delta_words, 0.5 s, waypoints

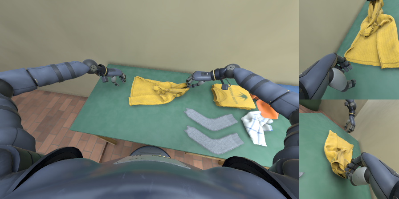R 270 518 426, -24 97 8, -92 -26 30, 0, tips 16 46 122, 22 58 126, 4 56 125, -13 52 121, -28 54 109. L -205 531 468, 3 100 2, -77 4 -64, 30, tips 15 -24 125, 21 -69 125, 4 -69 125, -12 -70 121, -28 -71 110. Base. Head 3 58. Camera 1415, 0 85 53, 100 0 0

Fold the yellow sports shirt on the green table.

R right 33 down 38 near 5 cw 1t501512495i498488495m501496498l500500500 L right 0 close 1t500499500i500500500m500501500r500501500l500501500 B500500500 E499500
